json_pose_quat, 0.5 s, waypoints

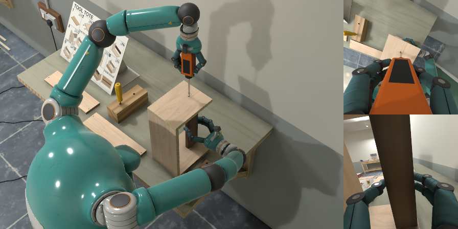R 495 94 151, -24 97 3, 97 24 -8, 53, tips 0 -37 146, 12 32 145, -12 34 146. L 478 100 477, 0 0 -100, 58 -82 0, 35, tips 0 26 145, 12 -26 146, -12 -26 146. Base. Camera -169 -907 1605, 32 57 -76, 85 -52 -3
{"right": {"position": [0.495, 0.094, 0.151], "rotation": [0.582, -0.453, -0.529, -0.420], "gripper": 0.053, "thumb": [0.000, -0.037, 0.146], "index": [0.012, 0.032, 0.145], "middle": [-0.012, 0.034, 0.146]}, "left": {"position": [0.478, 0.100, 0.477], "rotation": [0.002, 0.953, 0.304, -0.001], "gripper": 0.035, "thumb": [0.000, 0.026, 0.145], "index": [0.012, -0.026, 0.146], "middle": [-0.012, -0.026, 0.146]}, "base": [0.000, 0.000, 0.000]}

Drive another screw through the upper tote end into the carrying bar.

{"right": {"position": [0.495, 0.094, 0.152], "rotation": [0.583, -0.452, -0.529, -0.420], "gripper": 0.038, "thumb": [0.000, 0.002, 0.133], "index": [0.012, 0.001, 0.134], "middle": [-0.012, 0.003, 0.136]}, "left": {"position": [0.478, 0.100, 0.455], "rotation": [0.002, 0.953, 0.303, -0.002], "gripper": 0.020, "thumb": [0.000, -0.011, 0.127], "index": [0.012, 0.003, 0.136], "middle": [-0.012, 0.003, 0.135]}}
